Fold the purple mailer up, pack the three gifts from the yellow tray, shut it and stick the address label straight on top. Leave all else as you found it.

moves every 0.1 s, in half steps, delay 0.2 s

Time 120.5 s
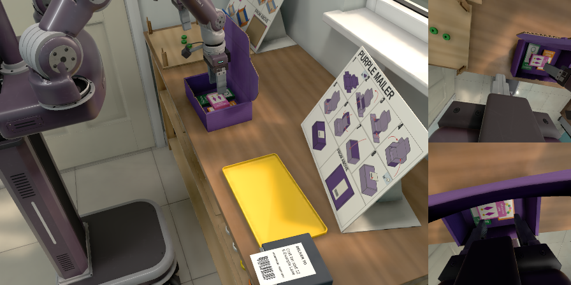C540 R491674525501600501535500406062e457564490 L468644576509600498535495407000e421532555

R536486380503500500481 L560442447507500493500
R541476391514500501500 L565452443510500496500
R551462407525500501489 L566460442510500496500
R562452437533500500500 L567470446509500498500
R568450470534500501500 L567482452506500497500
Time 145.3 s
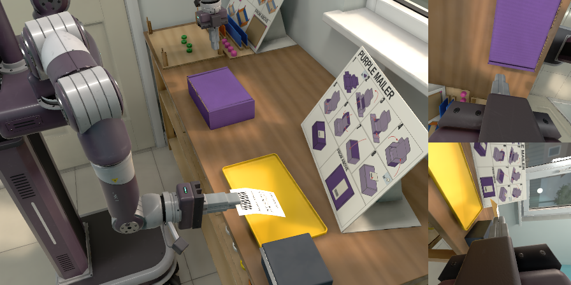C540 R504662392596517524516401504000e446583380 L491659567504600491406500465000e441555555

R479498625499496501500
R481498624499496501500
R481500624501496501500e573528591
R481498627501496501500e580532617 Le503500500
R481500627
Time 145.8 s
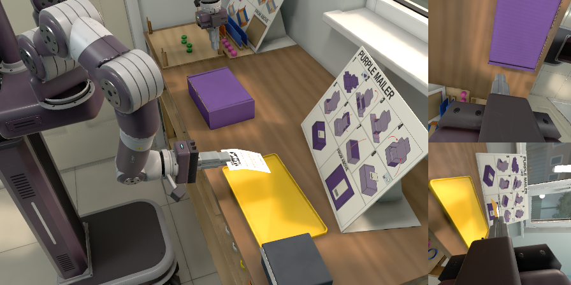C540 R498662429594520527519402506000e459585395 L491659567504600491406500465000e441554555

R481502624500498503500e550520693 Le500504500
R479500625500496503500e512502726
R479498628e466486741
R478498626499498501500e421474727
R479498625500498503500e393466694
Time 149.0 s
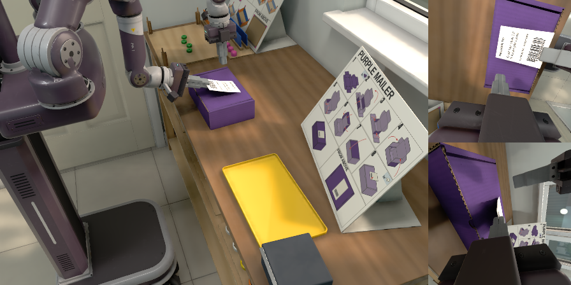C540 R483671525586541531538409514000e433578505 L499664547504600491406500465000e446559545

R497512500 L519544447
R497506500500500503500 L511538468
L503530486
L500522494
L499512499
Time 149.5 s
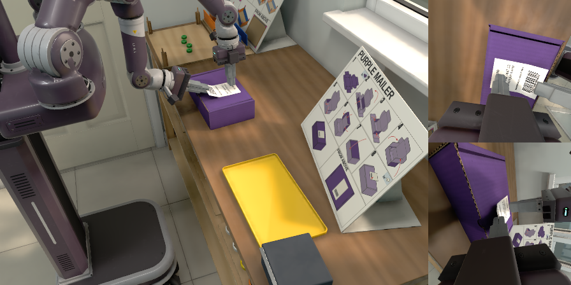C540 R483675525584546530543411516000e433580506 L504676532503599490406499465000e451570536

L497506500
hold
hold
hold
hold
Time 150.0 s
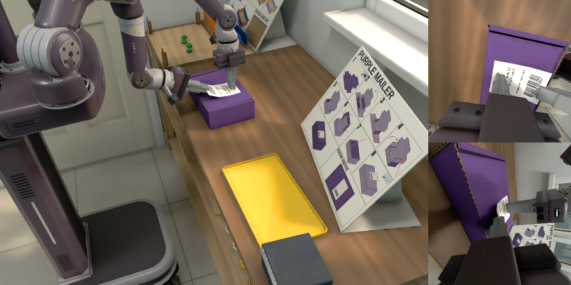C540 R483675525584546530543411516000e433580506 L504678532504599490406500465000e452572536

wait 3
R499498501500500500510
R499498501500500500507
R497496500
R496496498500498500507
R486494494500500503500
R474490489498500504500
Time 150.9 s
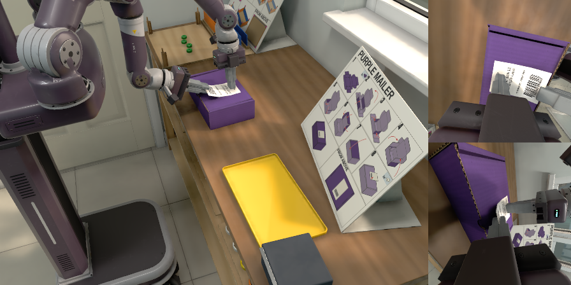C540 R482675525584546530543411516004e433579506 L504678532504599490406500465000e452572536

R468490486498500504500
R474490489
R483494494499500501500
R493496498
hold
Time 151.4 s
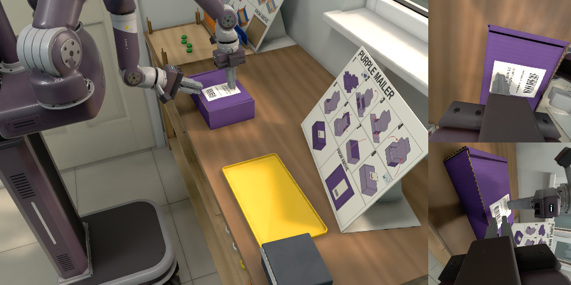C540 R476673523582548530545412516011e429576506 L504678532504599490406500465000e452572536

hold
R506492483500496503500 L496496498
R514482465498490507500 L492488497
R522470447497484508500 L475482490
R527462432495480510500 L461484484
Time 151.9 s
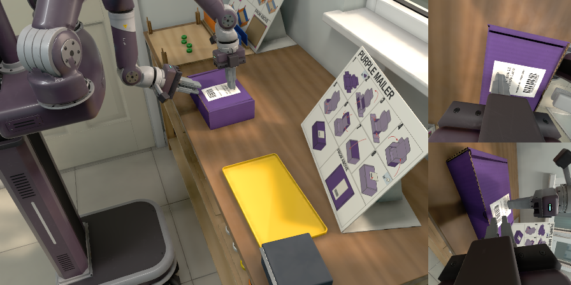C540 R476672521581549531546413518011e430574505 L504678532504599490406500465000e452572536

R527464423495480510500 L460498483
R527468420494478508500 L469514487
R527470420495476507500 L482518495
R527470420495476507500 L493514498
R526470419494476505500 L497508500
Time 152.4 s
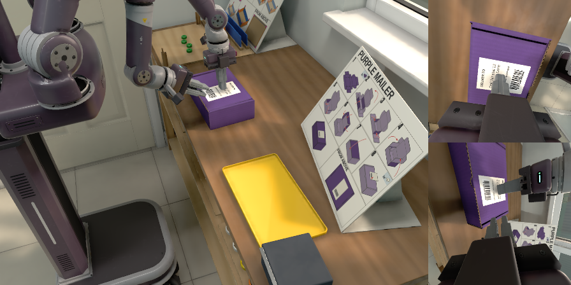C540 R483664504570558542549419530011e449561485 L496677529504599490406500465000e449566534

R525472420496478504500
R520478436496482504500
R516484455496486504500
R508492476
hold
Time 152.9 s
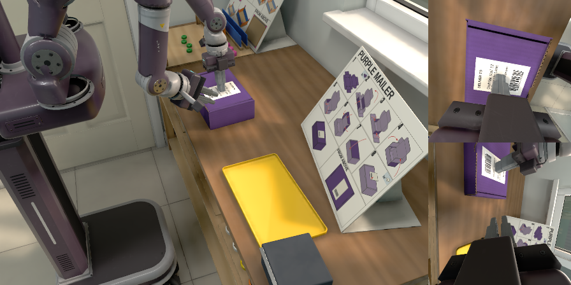C540 R490656483556563553546423543011e460550452 L495678529504599490406500465000e449567534

R500498500500500500500
hold
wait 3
R500500503
hold
hold
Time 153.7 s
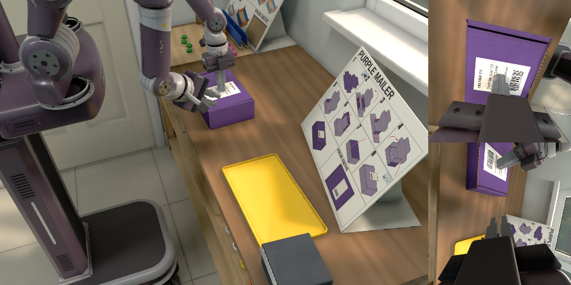C540 R491655480554565554546424546011e460549448 L495678529504599490406500465000e449567534

R499498501
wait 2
L492496497
L483488494
L467484487
L453490484
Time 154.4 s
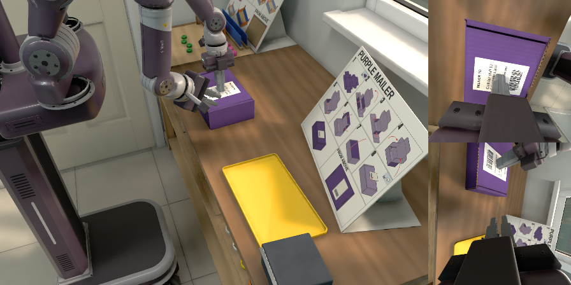C540 R491656480554565554546424546011e460549448 L494678528504599490406500465000e449567534

L458506487
L478518493501500501500
L492516497
hold
L497506500
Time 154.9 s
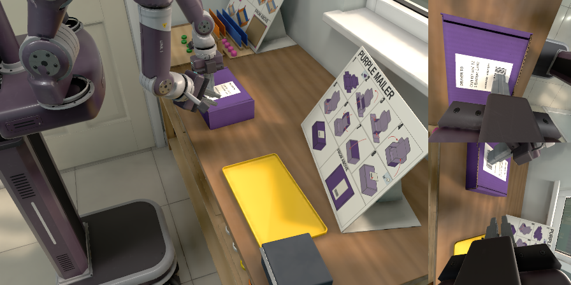C540 R491655480554565554546424546011e460549448 L486678525504599490406500465000e447563532

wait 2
R499498501500500500507 L497496500
R499498501500500500524 L497486503499500499510
L494466514499498499500
R497498500500500500518 L488450528499494501520
L478444547499490501500
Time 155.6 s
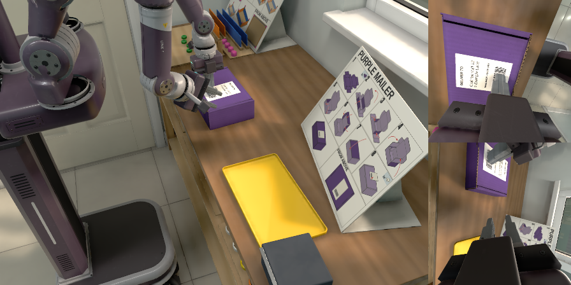C540 R491655480554565554546424546026e460549448 L486678525503599490406500465000e446562532

R497498500500500500507 L472444564500486503520
L469444572500484503500
L468446578500482503511
L466452581501480504500
L463458583501476504500
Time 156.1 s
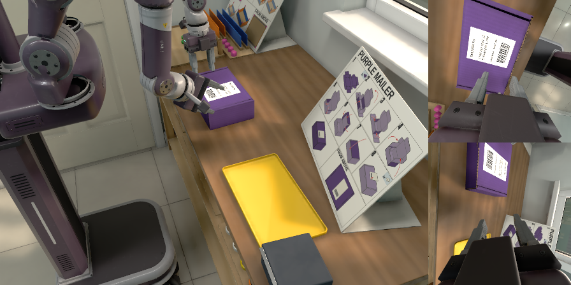C540 R491655480554565554546424546060e460548448 L481663539504599490410499456049e439549540

L458466585501472504500
L457472586503470506500
L458476585503470506500
L461478579504472504500
L469482561503478503500
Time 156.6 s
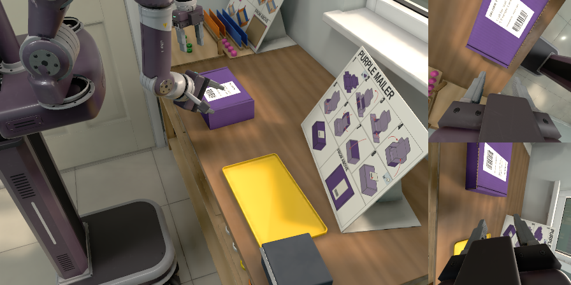C540 R491655480554565554546424546060e460548448 L471653562504600491423497436060e429540552

L479488539503484503500
L491494519
L497496506
hold
hold
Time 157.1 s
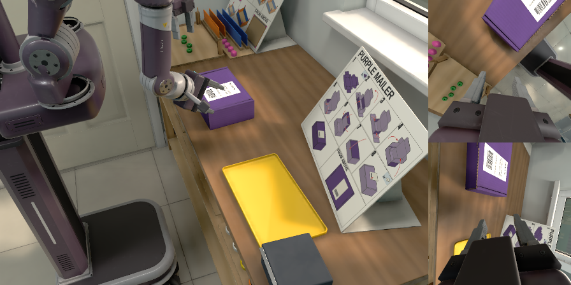C540 R491655480554565554546424546060e460548448 L464649576503600493436496423060e424538559

hold
hold
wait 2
R496498498
hold
R499498499
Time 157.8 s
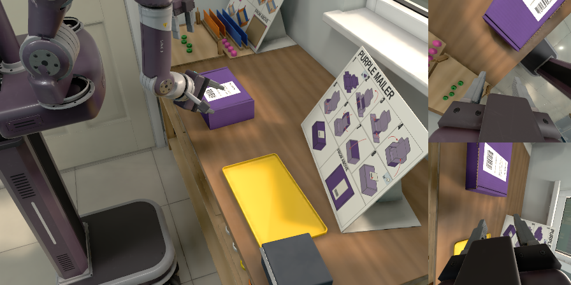C540 R491655480554565554546424546060e460548448 L464649576503600493436496423060e424538559

hold
hold
hold
hold
hold
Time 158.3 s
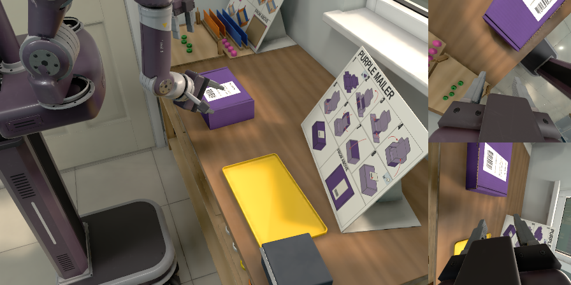C540 R491655480554565554546424546060e460548448 L464649576503600493436496423060e424538559

hold
hold
hold
hold
hold
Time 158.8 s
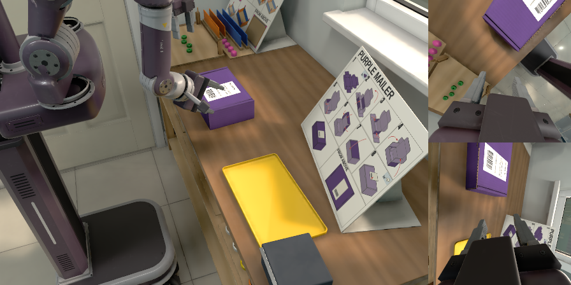C540 R491655480554565554546424546060e460548448 L464649576503600493436496423060e424538559

done
